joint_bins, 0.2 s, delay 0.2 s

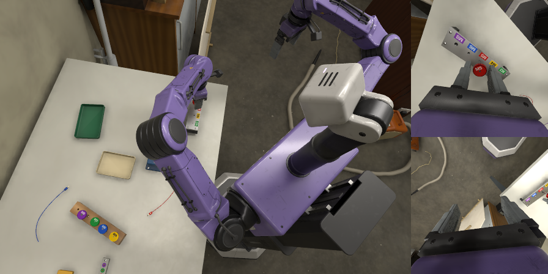R joints 156 77 58 118 -4 -146 101, 367 -337 268, 0 0 -100, 0 100 0, 94. L joints 130 3 51 91 -24 -73 148, 471 -19 91, 0 0 -100, -92 39 0, 40. Torso joints 649. Base. Camera 110 334 949, 24 -30 -92, -66 -74 7

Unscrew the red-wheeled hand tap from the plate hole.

129 128 128 128 129 127 128 255 113 136 145 127 114 112 59 108 128 128 128 128
